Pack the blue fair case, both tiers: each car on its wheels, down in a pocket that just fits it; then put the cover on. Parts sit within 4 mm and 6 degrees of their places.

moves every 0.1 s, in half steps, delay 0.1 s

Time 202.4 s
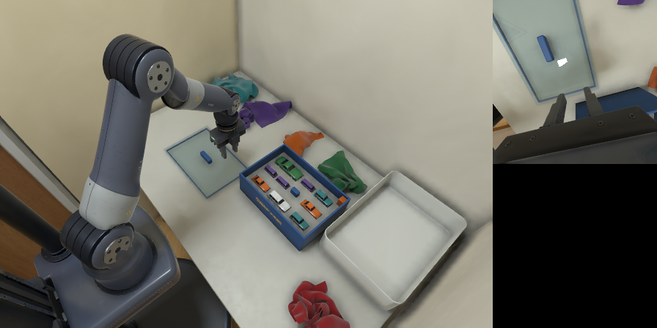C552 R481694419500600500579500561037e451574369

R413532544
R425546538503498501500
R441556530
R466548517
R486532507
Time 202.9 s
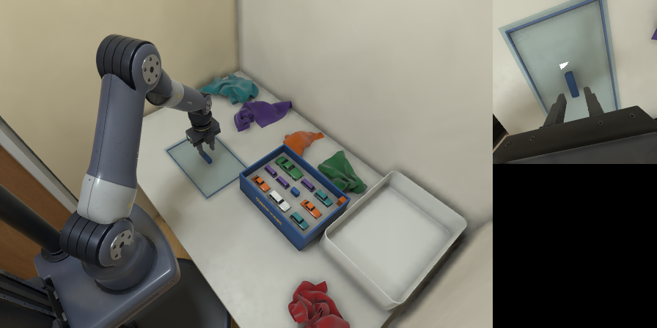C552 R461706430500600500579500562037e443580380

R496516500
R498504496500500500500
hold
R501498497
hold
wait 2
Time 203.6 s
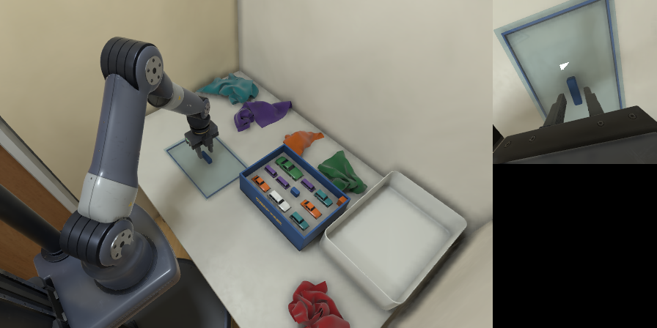C552 R460709431500600500579500562037e442582383

hold
R501498497
R503498496
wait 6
R498506496
R496514497
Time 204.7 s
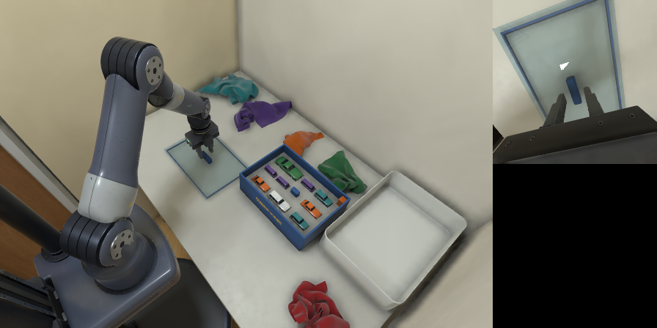C552 R460710430500600500579500562037e443583383

R497522499
R499524498
R501518497
R501510497
R501504497
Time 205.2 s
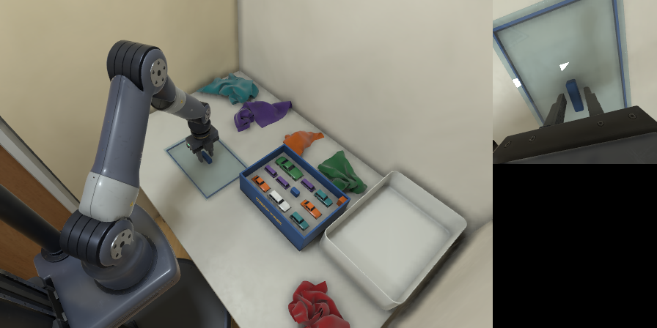C552 R460715430500600500579500562037e443586386

hold
hold
R499498498500500500464
hold
hold
R501500497
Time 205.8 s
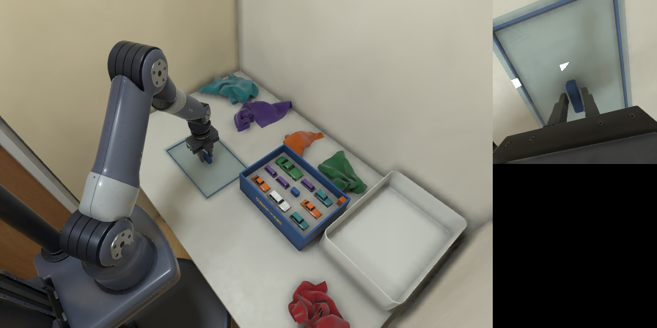C552 R460716430500600500579500562019e444586386

hold
hold
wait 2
R501486497
R501466497
R500436500
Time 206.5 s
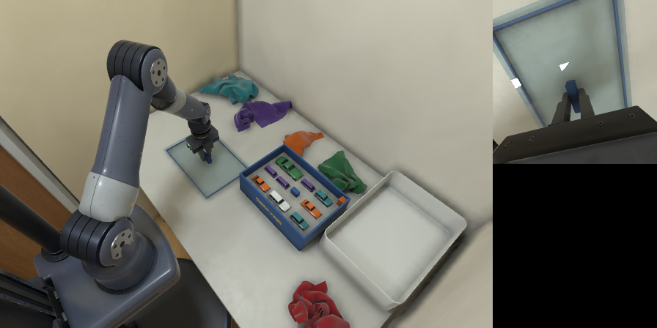C552 R460714430500600500579500562018e443586386

R501410497
R511398490
R527400482
R553420467
R576446455502500499500
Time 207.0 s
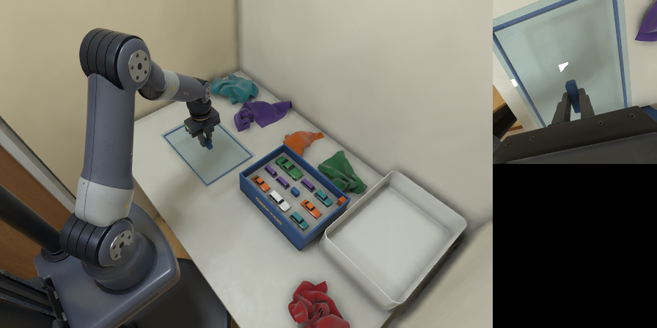C552 R466688426500600500579500562018e441571370

R587468447
R591482445
R594492443502502499500
R593496444
R594500441
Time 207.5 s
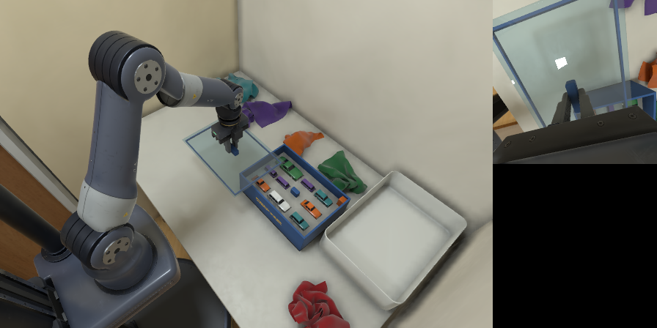C552 R489684413500600502579499561018e449569362

R593504444
R593504444501500497500
R592504442
R591504445502500499500
R591504445
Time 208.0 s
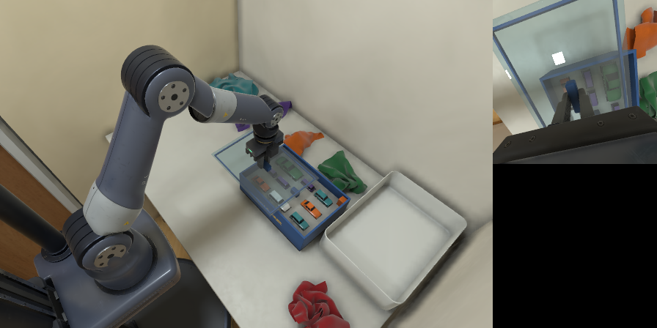C552 R515686398501600502579498562018e462572356

R589500446
R578496451
R554500466501500497500
R530504480
R512502492
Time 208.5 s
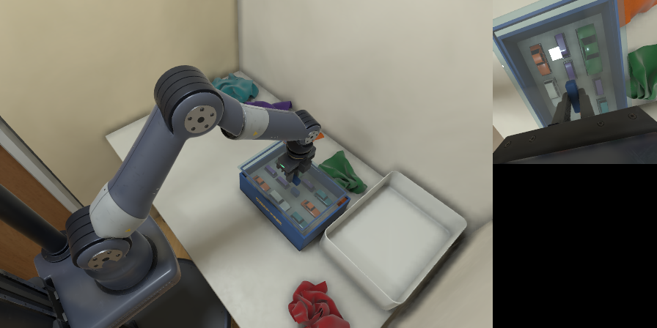C552 R535687386501600503579497562018e474579351

R503498496
hold
hold
hold
hold
R497496499
hold
R497496499
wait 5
R499500498
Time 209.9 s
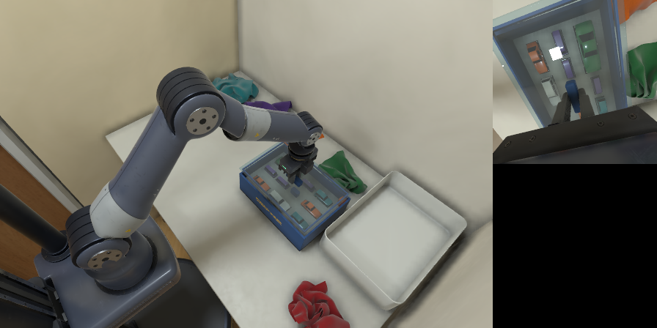C552 R536687385502600503579497562018e475579350

R501504497
R500506496
R497506495
R497504495
R497502495
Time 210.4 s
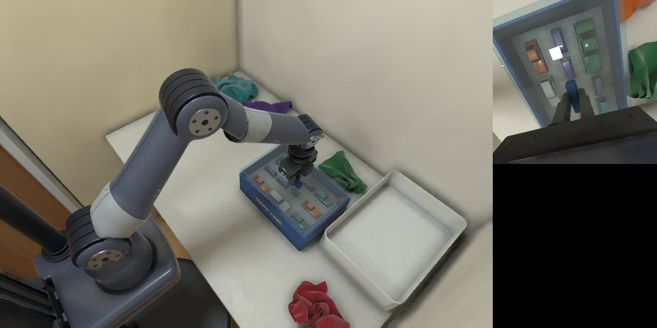C552 R536690385502600503579497562018e476580351

R498498492
R498496492
R497498495498500501500
R499502498496500502500
R500504500496500502500
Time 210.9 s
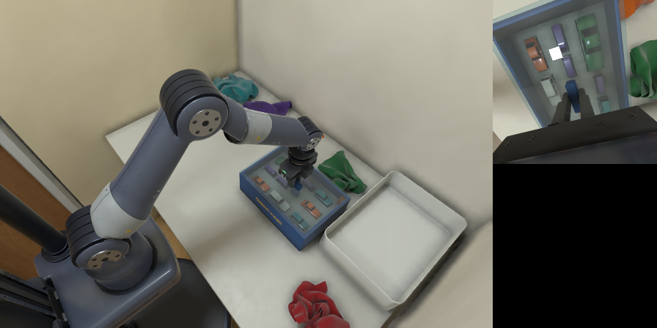C552 R536690383501600502579498562018e476580350

R498502501496500502500
R498502501
R498502501
hold
R497500499
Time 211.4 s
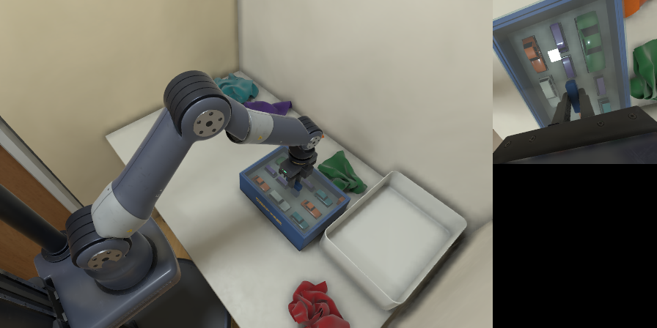C552 R536692384500600500579500562018e477582352

hold
hold
hold
R499502498500500500512
hold
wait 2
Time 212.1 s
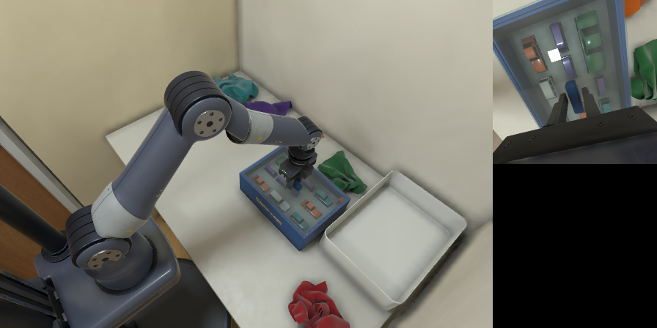C552 R536692384500600500579500562030e477582352

R497492499
R497478499
R499454498500500500540
R499428498
R499410498
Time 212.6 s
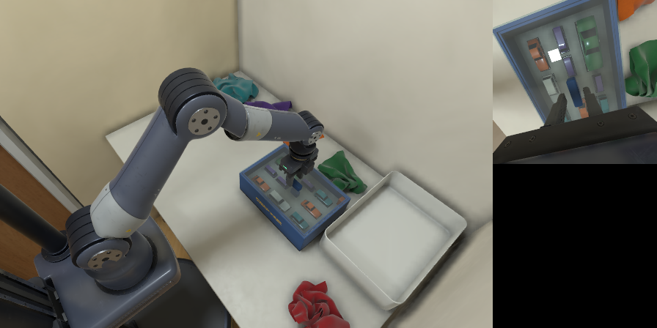C552 R536685384500600500579500562040e475580351

R499408498
R499422498
R499446498
R499470498
hold
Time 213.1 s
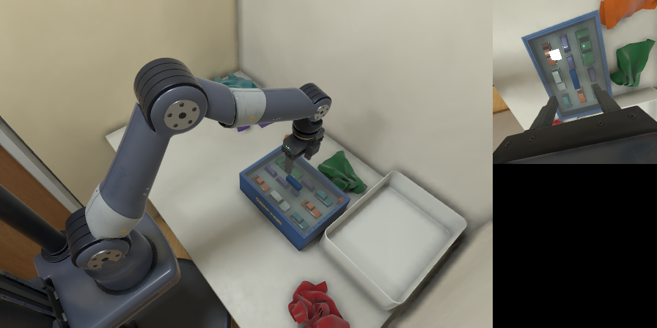C552 R536665384500600500579500562070e468572347

hold
hold
hold
hold
hold
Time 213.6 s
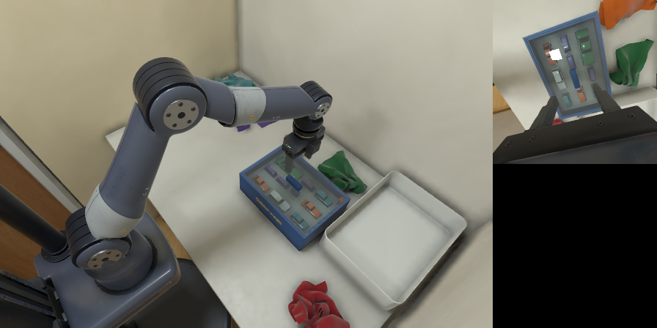C552 R536665384500600500579500562070e468572347

hold
hold
hold
hold
hold
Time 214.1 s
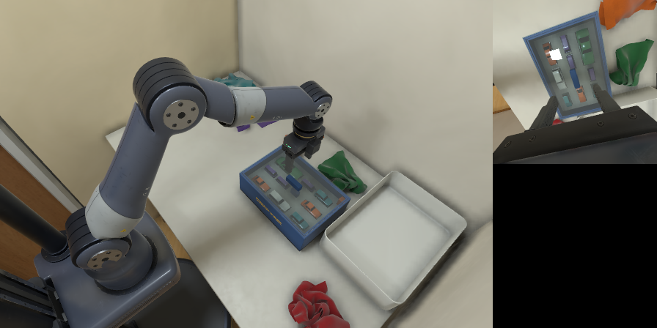C552 R536665384500600500579500562070e468572347

done
